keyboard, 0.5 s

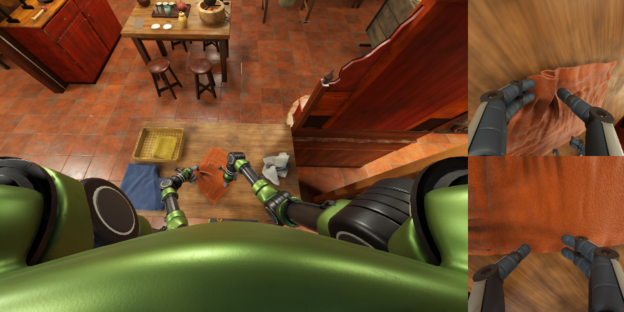R -23 982 266, 1 100 1, 55 -2 84, 48, tips 0 -33 145, 12 32 146, -12 32 146. L -249 979 314, 26 89 37, 52 -45 73, 34, tips 0 26 145, 12 -25 147, -12 -25 147. Base. Head 0 66. Camera 1810, 0 91 41, 100 0 0

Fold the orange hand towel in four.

R> f8 L> z2 middle 0 -1 0
